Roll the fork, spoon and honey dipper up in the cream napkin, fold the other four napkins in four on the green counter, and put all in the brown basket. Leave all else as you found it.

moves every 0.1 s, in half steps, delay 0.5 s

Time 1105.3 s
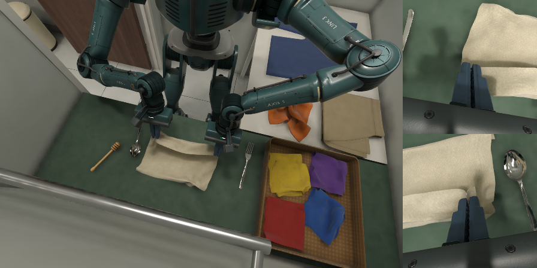C569 R463665310493594466403500522002e407639365 L519664293491594466403500526002e590577317

R514534540510500498500 L514534542510500498500e516538508
R512530538510500498500 L514530538510500498500e512534508
R510530534510500498500 L512528534510500496500e508524504
R508528530510500498500 L510524528508500496500e498514500
R508524526510500498500 L510524526508500498500e498510500
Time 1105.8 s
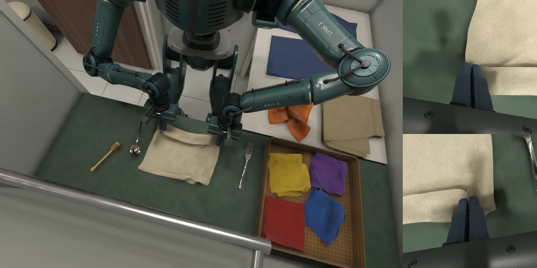C569 R467676322495597477403500522002e408644372 L523675305493597477404500526002e591583318

R506516518508500498500 L508518518508500498500
R506514514506500498500 L508516514508500498500
R504510510504500498500 L504510510
R502508506504500498500 L504506506504500500500
hold
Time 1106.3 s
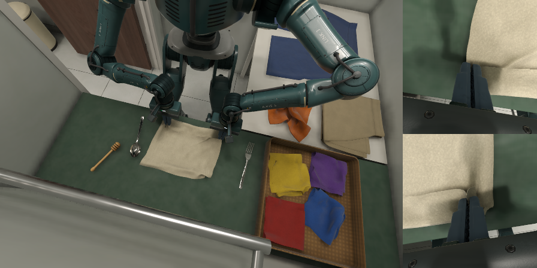C569 R470684331497599486403500522002e409646376 L526683314496599485403500526002e592589319

hold
hold
R500492500 L498492498500500498500
R500482498502500500500 L498482498502500498500
R500470496504500500500 L498470498504500498500
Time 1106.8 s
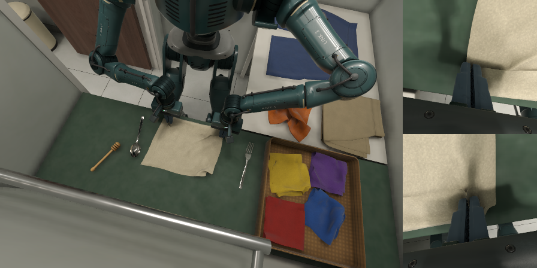C569 R471686334498599490403500523002e409647378 L527685316497599490403499526002e593591319

R498460496504500500500e496482470 L500462494504500498500
R498452494e488472458 L498452492
R498446492502500502500e488466454 L498444490
R500438492500500502500e490458448 L498438490
R502430490e485448444 L498432490498500500500
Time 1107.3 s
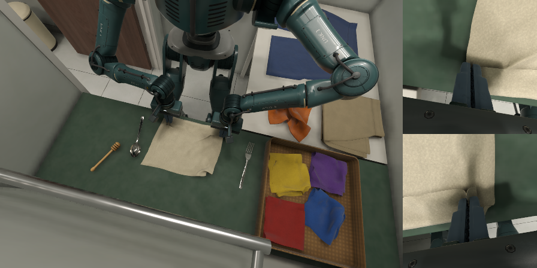C569 R471683333498600491403500523002e410647376 L527682316498600492403500526002e593588319

R500426488498500500500e485442442 L498426488
R500424486e487436444 L500424486498500500500
R500420488e489430446 L500422486
R500422488498500500500e490426452 L498422488498500500500
R500426488e492422456 L498426488498500500500
